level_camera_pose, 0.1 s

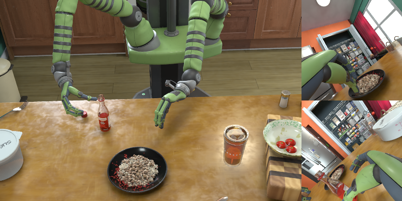R -302 1035 1266, 84 29 -45, -47 0 -88, 86, tips 15 -9 143, 23 92 144, 6 91 144. L 5 1032 1131, -36 69 -62, 35 72 60, 18, tips 15 -24 147, 23 -57 144, 6 -57 144. Camera 1139, -2 63 78, 100 3 0
R424759566584529455453500412086t500500500i500500500m500500500 L501758533464569438535572560018t500500500i500500500m500500500

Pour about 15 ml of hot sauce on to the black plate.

done
